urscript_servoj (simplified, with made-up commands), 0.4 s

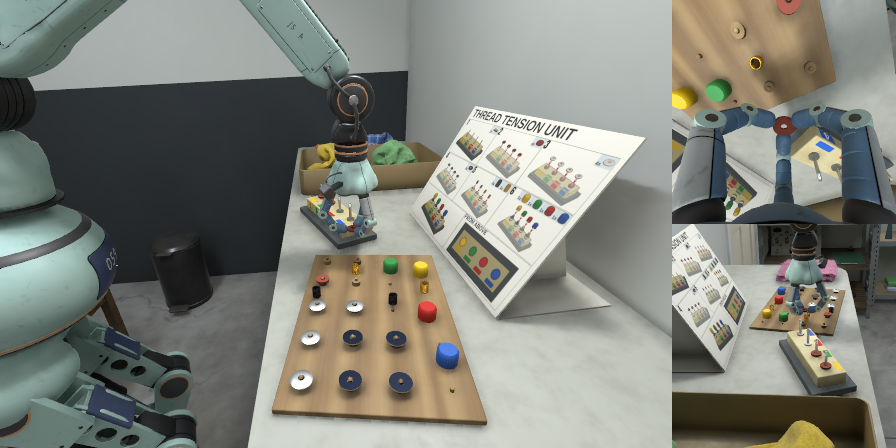R joints 17 43 90 4 39 -115, 509 -165 824, 0 1 -100, -8 100 1, 20, tips 0 -19 132, 16 9 133, -15 8 132. Torso joints 272. Camera 237 -686 1118, 37 83 -43, 90 -43 -5
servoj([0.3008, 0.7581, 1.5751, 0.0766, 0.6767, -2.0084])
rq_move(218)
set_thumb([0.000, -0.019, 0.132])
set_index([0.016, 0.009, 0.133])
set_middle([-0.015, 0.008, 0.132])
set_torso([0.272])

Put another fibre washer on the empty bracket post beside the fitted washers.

servoj([0.1191, 0.6819, 1.5518, 0.0260, 0.7639, -1.4768])
rq_move(246)
set_thumb([0.000, -0.017, 0.131])
set_index([0.012, 0.007, 0.131])
set_middle([-0.011, 0.006, 0.130])
